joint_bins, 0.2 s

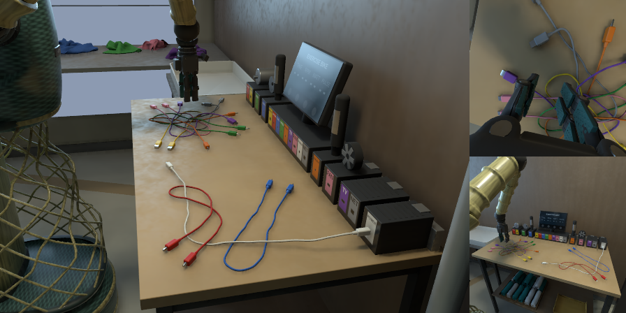R joints 127 4 41 112 -58 -41 62, 608 80 67, 0 0 -100, 24 -97 0, 44. Torso joints 659. Base. Camera 564 -1401 523, 13 89 -43, 99 -13 2

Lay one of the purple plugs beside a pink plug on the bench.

128 128 128 129 129 129 131 107 128 128 128 128
